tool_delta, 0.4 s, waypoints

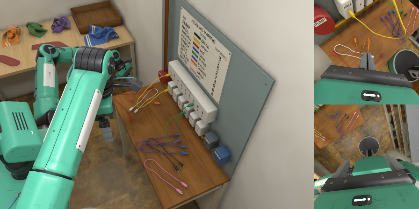R -143 576 456, 0 100 0, 16 0 -99, 110. L -154 1107 1172, 55 79 -28, -46 0 -89, 3. Base. Camera 2110, 0 74 67, 100 1 0

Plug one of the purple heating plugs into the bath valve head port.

R500500500500500500500 L440576604473499535498 B500500500
